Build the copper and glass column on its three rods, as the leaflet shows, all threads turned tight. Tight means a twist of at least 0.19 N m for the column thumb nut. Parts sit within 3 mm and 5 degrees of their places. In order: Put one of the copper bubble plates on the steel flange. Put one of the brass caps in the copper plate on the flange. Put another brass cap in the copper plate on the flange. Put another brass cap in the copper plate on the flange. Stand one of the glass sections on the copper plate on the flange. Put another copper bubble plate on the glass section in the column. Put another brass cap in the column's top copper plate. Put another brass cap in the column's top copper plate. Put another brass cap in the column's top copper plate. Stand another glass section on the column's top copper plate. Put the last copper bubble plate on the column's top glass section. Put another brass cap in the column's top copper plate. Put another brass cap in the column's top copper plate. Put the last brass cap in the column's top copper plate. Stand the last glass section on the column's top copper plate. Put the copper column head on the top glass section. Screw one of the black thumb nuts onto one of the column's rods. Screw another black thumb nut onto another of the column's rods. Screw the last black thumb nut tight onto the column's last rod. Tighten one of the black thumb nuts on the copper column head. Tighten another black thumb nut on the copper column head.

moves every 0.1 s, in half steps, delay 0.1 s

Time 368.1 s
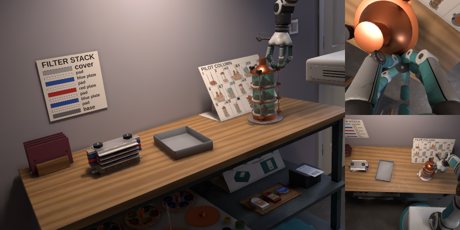C516 R611563626485599500598515510019t500482646i515488645m515510645r497517644l484500644e648434555

R501494503491556499500i474523477m472482477r505470480l531497479
R501494503493540496500i475525477m470484477r504470480l530494479
Ri477527478r503469480l531489480
R503494502498506499500t501522485i478529477m467486477r503468479l531486479
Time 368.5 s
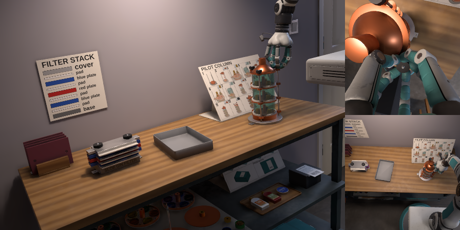C516 R611563626485599499597514479019t500482645i513486644m517507644r497517644l485503644e648434555

Rt501522485i478530477m466486477r502467479l532484479
R503494502500504500500t501522484i478531476m465487476l532482478
Rt501522485i479533476m464487476r502466479l533480478
Rt501523484i479534475m463487475r502466478l534478477
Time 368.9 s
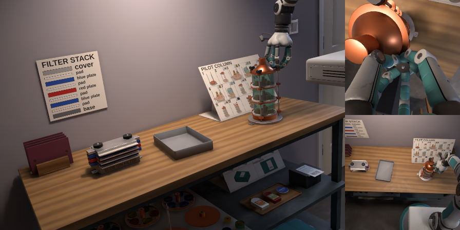C516 R611563626486599499597514479019t500482645i513486644m517507645r497516644l485503644e648434555

Rt501517489i481526481m472487481r505474483l528487482
R503492502t500505498i494508497m493496497r501492497l508498497
Rt500499500i501500500m500501500r501500500l499500500
R503490502m500501500r500501500
R505490503t500500499r499500499
R506486502t500500499i501501499m499501499r499499499l500498499
